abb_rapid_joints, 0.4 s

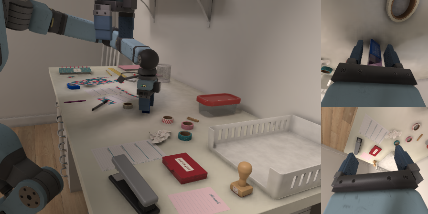R joints 98 3 -81 78 -84 101 -104, 584 87 304, 0 0 -100, 0 100 0, 94. L joints 64 63 -77 106 76 -84 50, 545 394 29, 0 0 -100, -13 99 0, 54. Torso joints 165. Camera 905 -485 341, -31 90 -32, 94 34 6
T_ROB_R: MoveAbsJ [97.7,3.1,-81.0,77.5,-84.4,100.8,-104.4], vmax, fine, tool0;
T_ROB_R: g_MoveTo 94.0;
T_ROB_L: MoveAbsJ [64.1,62.7,-77.1,106.0,76.0,-83.5,50.1], vmax, fine, tool0;
T_ROB_L: g_MoveTo 54.1;
Set_torso [165.3];

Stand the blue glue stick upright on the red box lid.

T_ROB_L: MoveAbsJ [64.1,62.6,-77.1,106.0,76.0,-83.5,50.1], vmax, fine, tool0;
T_ROB_L: g_MoveTo 18.1;
